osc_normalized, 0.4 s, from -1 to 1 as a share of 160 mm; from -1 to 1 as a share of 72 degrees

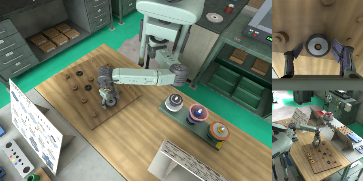R 682 -141 53, 0 0 -100, -95 31 0, 91. Base. Camera 1059 138 835, -54 -17 -82, -37 93 5

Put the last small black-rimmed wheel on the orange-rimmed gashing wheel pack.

[-0.001, -0.001, -0.007, 0.000, 0.000, 0.000, -0.01, 0.000, 0.000, 0.000]
